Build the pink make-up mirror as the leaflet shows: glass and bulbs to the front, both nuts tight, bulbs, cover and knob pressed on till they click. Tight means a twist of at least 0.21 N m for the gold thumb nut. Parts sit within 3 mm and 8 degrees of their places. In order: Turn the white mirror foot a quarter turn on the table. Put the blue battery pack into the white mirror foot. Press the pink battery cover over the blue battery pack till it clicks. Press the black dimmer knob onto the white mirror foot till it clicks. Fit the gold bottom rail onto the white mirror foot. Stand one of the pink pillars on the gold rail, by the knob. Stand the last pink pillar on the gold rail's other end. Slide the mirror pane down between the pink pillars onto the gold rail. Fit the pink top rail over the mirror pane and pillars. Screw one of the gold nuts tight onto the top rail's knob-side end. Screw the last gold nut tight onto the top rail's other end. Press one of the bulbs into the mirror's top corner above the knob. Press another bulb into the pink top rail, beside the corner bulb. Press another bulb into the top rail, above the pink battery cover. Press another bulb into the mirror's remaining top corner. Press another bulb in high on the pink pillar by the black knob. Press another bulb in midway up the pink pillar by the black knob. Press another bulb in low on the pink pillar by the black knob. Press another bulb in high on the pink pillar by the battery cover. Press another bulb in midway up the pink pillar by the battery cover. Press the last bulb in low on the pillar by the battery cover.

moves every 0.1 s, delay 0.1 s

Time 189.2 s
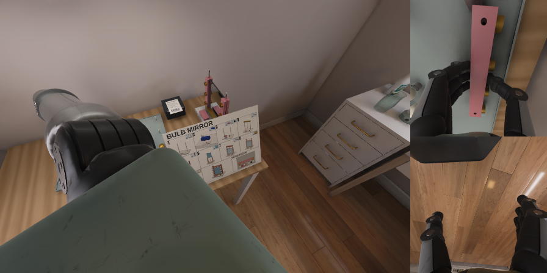C553 R560779170509599490573500568126t500421643i523577645m500578644r477578645e564631173 L342671385501600495470505595024t500521644i523480646m500480646r477479646e395574334 E549553

L501472498t500480492r500511497
L502474498i500511497
L502480498m500511496e503484507
L502489498e502492503
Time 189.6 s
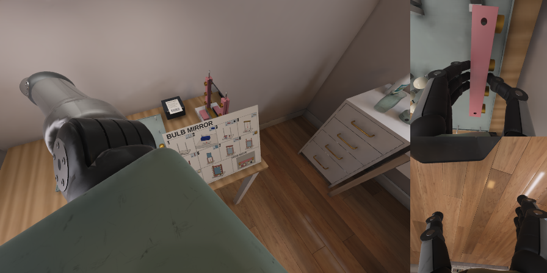C553 R560779170509599490573500568126t500421643i523577645m500578644r477578645e563631173 L342661385501600496470505595024t500521644i523479647m500480646r477479646e395564338 E549553

L502495498e501497501
Le500500500
L501498499
hold
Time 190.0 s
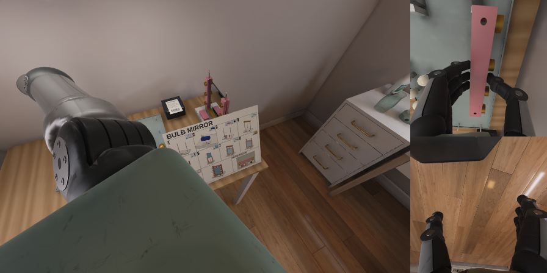C553 R560779170509599490573500568126t500421643i523577645m500578644r477578645e563631173 L342659385501600495470505595024t500521644i523479647m500479646r477479646e396562339 E549553

Lt500481493
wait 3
L501499498
Lt500481493i500510497m500510497r500510497
hold
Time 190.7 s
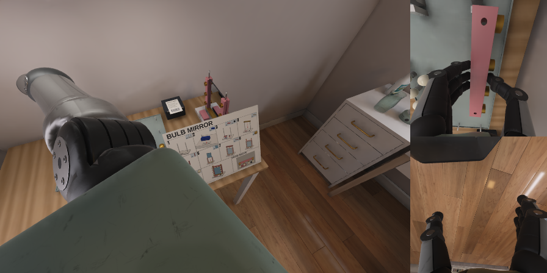C553 R560779170509599490573500568126t500421643i523577645m500578644r477578645e563631173 L342659385501600495470505595024t500522644i523480647m500480646r477480646e396562339 E549553

hold
L507501506500496500500
L512503513501493501500e512484515
L515503517501490501500e515473519
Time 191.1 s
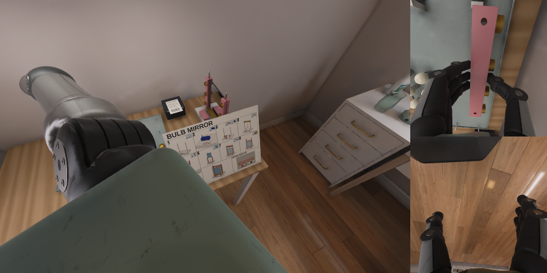C553 R560779171509599490573500568126t500421643i523577645m500578644r477578645e564632173 L344660387502600496466505594024t500522644i523480647m500479646r477479646e397562339 E549553

L521502518500487501500
L526504520500485500500
L531504523500483500500
L540503527500479500500
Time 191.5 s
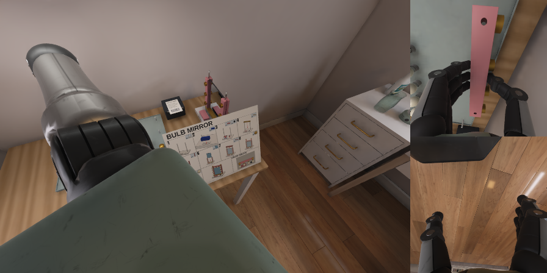C553 R560779170509599490573500568126t500421643i523577645m500578644r477578645e563632173 L354663395502600496448504585024t500522644i523480647m500479646r477479646e402552346 E549553

L551500529500476500500
L557496525500475500500
L559491520500476500500
L560487515500477500500
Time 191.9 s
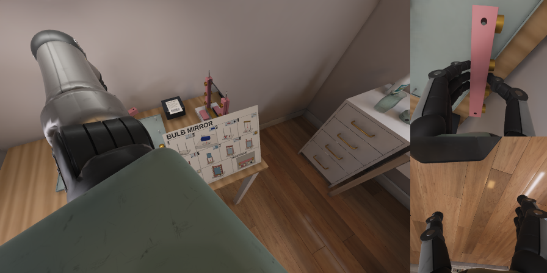C553 R560779170509599490573500568126t500421643i523577645m500578644r477578645e563632173 L377663407504600497422505562024t500522644i523480647m500479646r477479646e407546349 E549553

L558484511500479500500
L559481508500480500500
L559479505500481500500
L559477502500482500500
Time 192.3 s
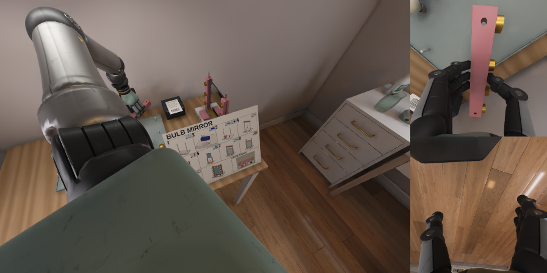C553 R560779170509599490573500568126t500421643i523577645m500578644r477578645e563632173 L402657411503600498406504535024t500522644i523480647m500479646r477479646e412536351 E549553

L558475500500484499500
L558473499500485499500
L557472498500486499500
L555471496500487499500
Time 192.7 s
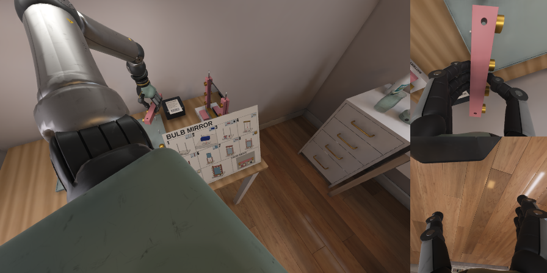C553 R559779170509599490573500568126t500421643i523577645m500578644r477578645e563632173 L428646412503600500401503511024t500522644i523480647m500479646r477479646e414528351 E549553

L555470495500487499500
L556468495500488500500
L555468494500489500500
L555467494500489499500
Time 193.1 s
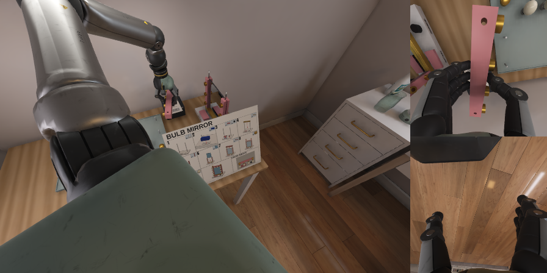C553 R559779170509599490573500568126t500421643i523577645m500578644r477578645e563632173 L452633410503600501400503492024t500522644i523480647m500479646r477479646e418522351 E549553

L553467494499490499500
L553466493499491499500
L553466493500491500500
L553464493500491500500
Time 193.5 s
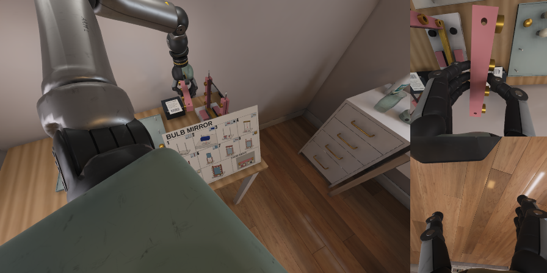C553 R559779170509599490573500568126t500421643i523577645m500578644r477578645e563632173 L475619407503600501403503477024t500522644i523480647m500479646r477479646e428516353 E549553

L551465493500492499500
L547467494500493499500
L541470494500494499500
L530478495500496500500
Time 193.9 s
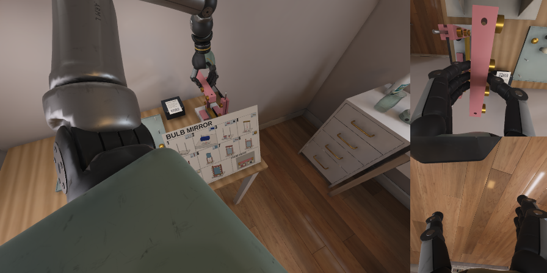C553 R559779170509599490573500568126t500421643i523577645m500578644r477578645e562632173 L498604405503600502407503464024t500522644i523480647m500479646r477479646e444506353 E549553

L519485497500498500500
L508492498
hold
L499499499500500499500
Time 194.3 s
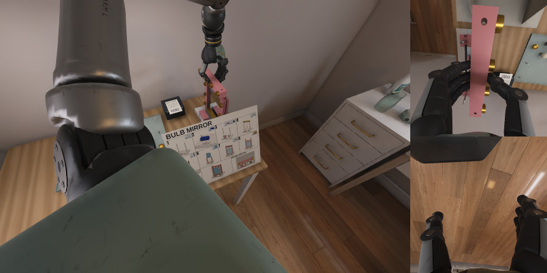C553 R559779170509599490573500568126t500421643i523577645m500578644r477578645e562632173 L504600404502600502407503463024t500522644i523480647m500479646r477479646e449505353 E549553

hold
L501499502
L506500510
L511501517
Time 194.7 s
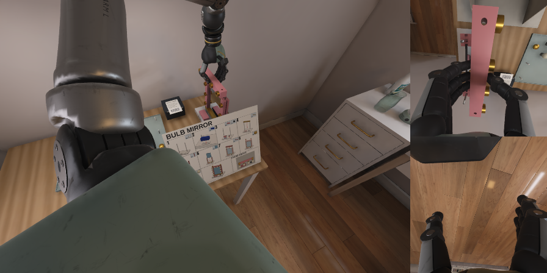C553 R559779170509599490573500568126t500421643i523577645m500578644r477578645e563632173 L504600405503600501407504462024t500522644i523480647m500479646r477479646e449505353 E549553

L513503522
L512503521
L508504513
L503505506
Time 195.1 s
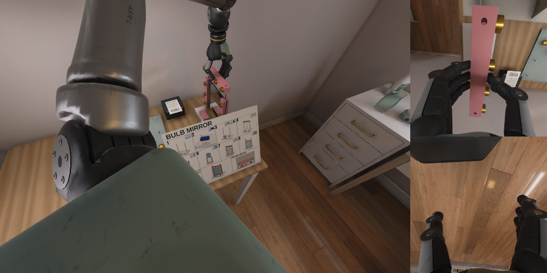C553 R559779170509599490573500568126t500421643i523577645m500578644r477578645e562632173 L509602414503600501407503462024t500522644i523480647m500479646r477479646e459508355 E549553

L500504501
L499503499
hold
L500500499500499500500
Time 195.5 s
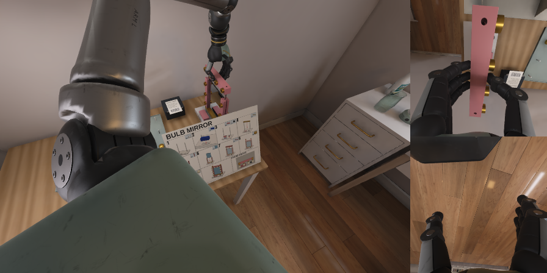C553 R559779170509599490573500568126t500421643i523577645m500578644r477578645e562632173 L510605415503600501407504462024t500522644i523480647m500479646r477480646e462509356 E549553

hold
hold
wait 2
L498498498
hold
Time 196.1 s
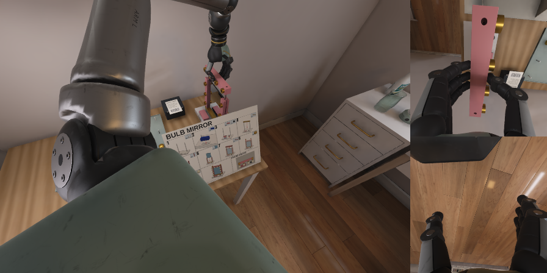C553 R559779170509599490573500568126t500421643i523577645m500578644r477578645e562632173 L510605416503600501408504462024t500522644i523480647m500479646r477479646e461510356 E549553

hold
L499507498t500482493
L499514498
L499511498
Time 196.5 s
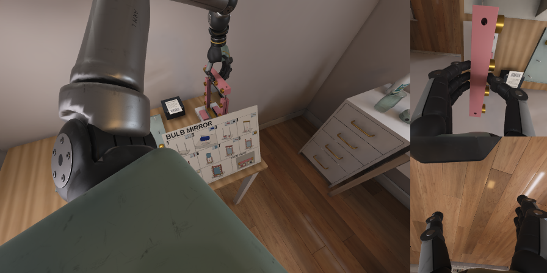C553 R559779170509599490573500568126t500421643i523577645m500578644r477578645e562632173 L510606416503600501408504462024t500522644i523480647m500479646r477479647e461510356 E549553

hold
hold
hold
L499492500
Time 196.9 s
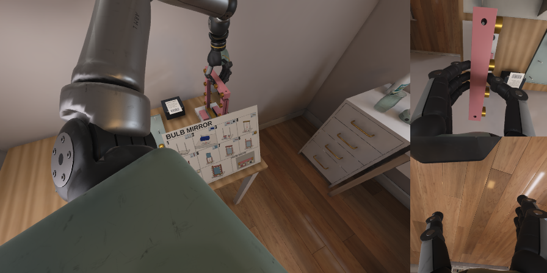C553 R559779170509599490573500568126t500421643i523577645m500578644r477578645e562632173 L510609415503600502408504462024t500522644i523479647m500479646r477479646e461511357 E549553

L499485500
L499487499
hold
hold
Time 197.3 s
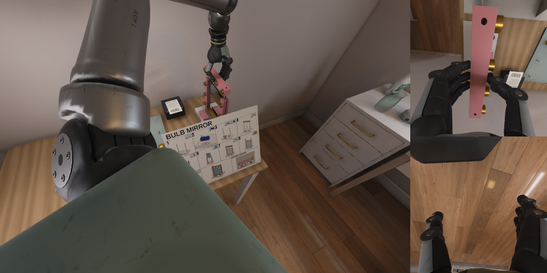C553 R559779170509599490573500568126t500421643i523577645m500578644r477578645e562632173 L510605415503600501408504462024t500522644i523479647m500479646r477479646e461510356 E549553

hold
L499498499
L499499499
L499506499
L499513499
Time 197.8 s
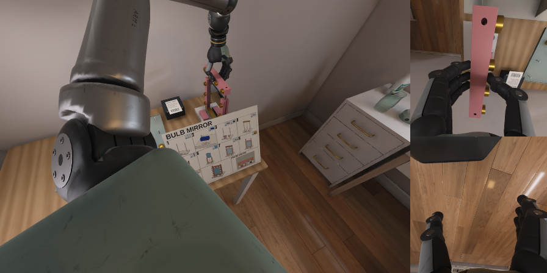C553 R559779170509599490573500568126t500421643i523577645m500578644r477578645e562632173 L510606416503600501408504462024t500522644i523479647m500479646r477479647e461510356 E549553

L499510499
hold
Li500511496
hold
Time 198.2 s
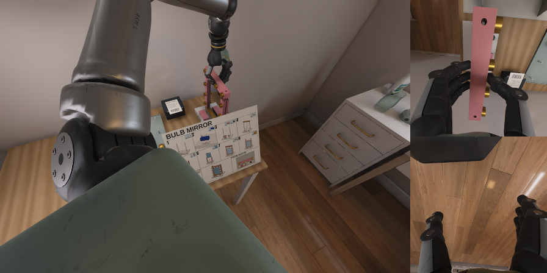C553 R559779171509599490573500568126t500421643i523577645m500578644r477578645e562632174 L510609416503600502408504462024t500522644i523479647m500479646r477479646e461511357 E549553

L498499500
L498493500
L498486500
L499487499
L499493499
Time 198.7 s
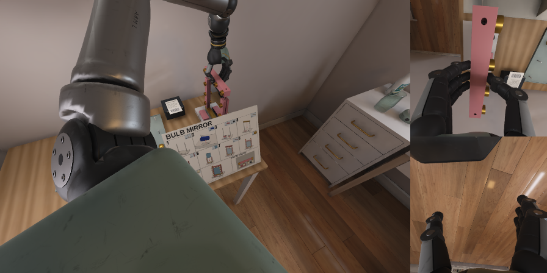C553 R559779170509599490573500568126t500421643i523577645m500578644r477578645e562632173 L510606415503600501408504462024t500522644i523480647m500479646r477479646e461510356 E549553

hold
hold
L499498498
L499500498
L499506498
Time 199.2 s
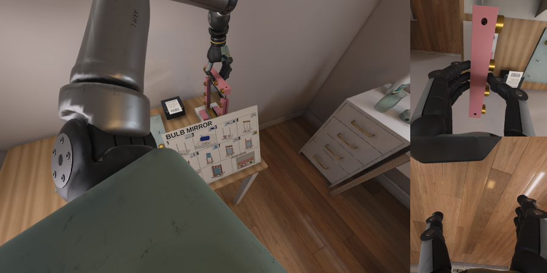C553 R559779170509599490573500568126t500421643i523577645m500578644r477578645e562632173 L510605415503600501408504462024t500522644i523480647m500479646r477479647e461510356 E549553

L499513498
L499510498
Lr500512496
hold
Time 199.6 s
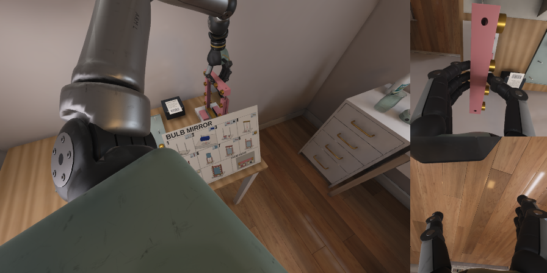C553 R559779170509599490573500568126t500421643i523577645m500578644r477578645e562632173 L510608415504600501408504462024t500522644i523480646m500479646r477479647e461511357 E549553

hold
L499493498
L499486498
L499486498
L499487497
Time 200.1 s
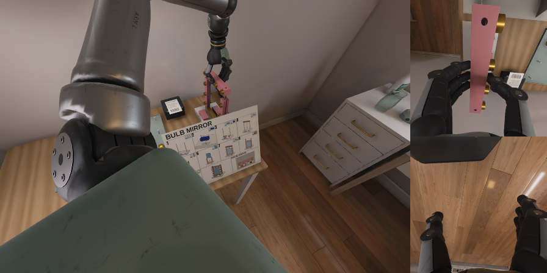C553 R559779170509599490573500568126t500421643i523577645m500578644r477578645e562631172 L509607415503600500408503462025t500522644i523479646m500479647r477479647e461511356 E549553

Lt500481493r500511497
hold
Lt500483493i500510496r500510496
L500489498t500484494i500510497m500510497
L500491499t500485494r500509497
L500498499t500486494i500509497m500509497
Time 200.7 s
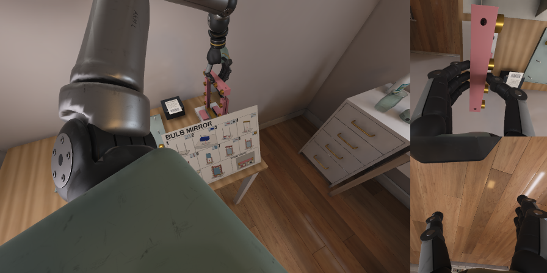C553 R559779170509599490573500568126t500421643i523577645m500578644r477578645e562631172 L509607415503600501408503462025t500521645i523478647m500478647r477478647e461510356 E549553

L500505499t500486495
L499505499t500487495
hold
Lt500486494
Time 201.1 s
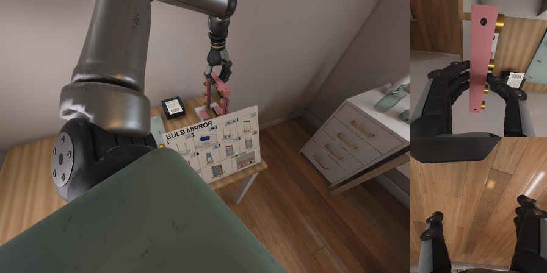C553 R559779170509599490573500568126t500421643i523577645m500578644r477578645e562632173 L510609416503600501408504462025t500521645i523479647m500478647r477478647e461512357 E549553

L499500499
L499500499t500484494i500510497m500510497r500509497
L499505499r500510497
L500510498t500483493
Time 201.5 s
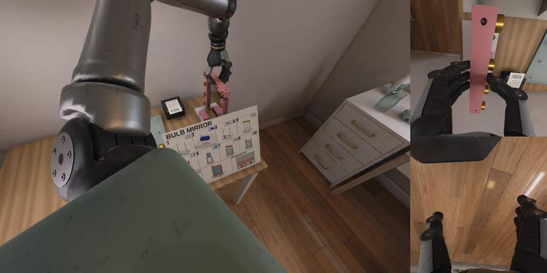C553 R559779170509599490573500568126t500421643i523577645m500578644r477578645e562632173 L510609416503600502408504462025t500521644i523479647m500479647r477479647e461512357 E549553

L500511498
L499509499
L499504499
L499502498
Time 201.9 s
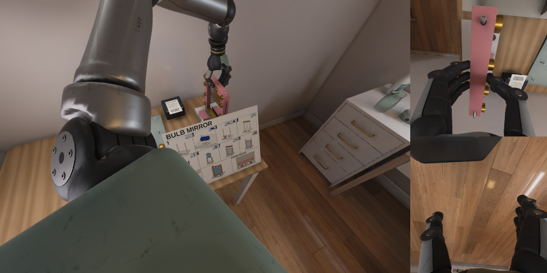C553 R559779170509599490573500568126t500421643i523577645m500578644r477578645e562632173 L510614416503600502408504462024t500521644i523479647m500479647r477479646e461514358 E549553

Lt500482493i500511496m500511496
Lr500511497
Lt500485494i500511497m500511497r500506499
Lt500491499i500503501m500502501r500497502
Lt500513506i500487503m500487503r500466504
Lt500540506i500465504m500465504r500438494
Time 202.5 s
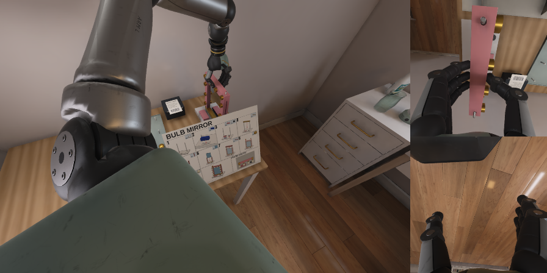C553 R559779171509599490573500568126t500421643i523577645m500578644r477578645e562632174 L510614416503600502408504462025t500521644i523478647m500478647r477477647e461514358 E549553

Lt500552500i500457500m500459501r500432482
L500499499t500543496m500469498r500452479
Lt500523494i500479495m500479495r500479488
Lt500511496i500488497m500487496r500490493
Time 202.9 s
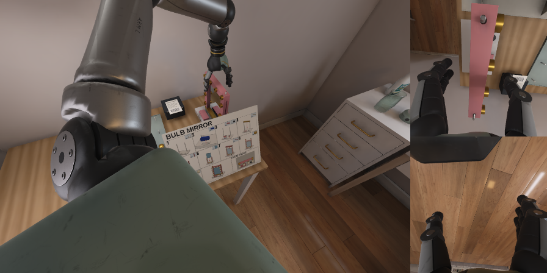C553 R559779170509599490573500568126t500421643i523577645m500578644r477578645e562632173 L510615415503600501408503462108t500564649i523438650m500439650r477408637e461514358 E549553

Lt500506497i500493498
L500497499t500502498i500500499m500500499
L500487499t500497499i500506500m500505500r500499499
L499475499t500493500i500509500m500509500
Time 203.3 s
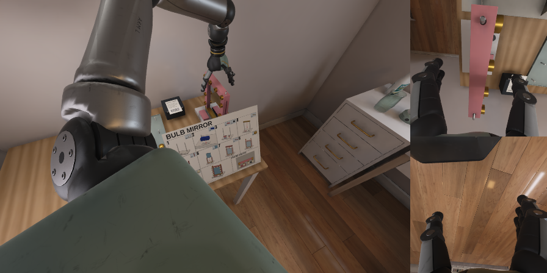C553 R559779170509599490573500568126t500421643i523577645m500578644r477578645e562632173 L510614415503600501408503462126t500574645i523429647m500429647r477398629e461513358 E549553

L493466496500498500500t500490500i500510500m500510500
L484465493500496499500t500489500i500510500m500510500
L464478488500491498500t500491499i500510499m500510499
L446495482499486496500t500493499i500510499m500510499
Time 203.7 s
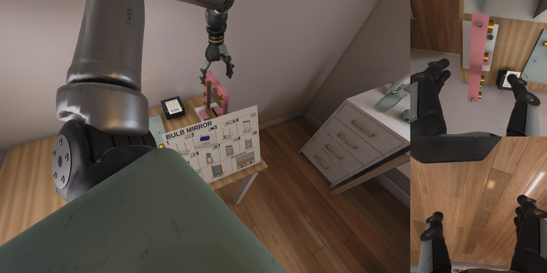C553 R559779170509599490573500568126t500421643i523577645m500578644r477578645e562632173 L506602414504600502409504459107t500564645i523440647m500440647r477399630e456508355 E549553

L438505479498483496500t500494500i500510500m500511500e430510489
L441508478498483496500t500493500i500511500m500511500e436517487
L451508479498484497500t500492500i500511500m500511500
L458508480497486498500t500491500i500512500m500511500e454522486
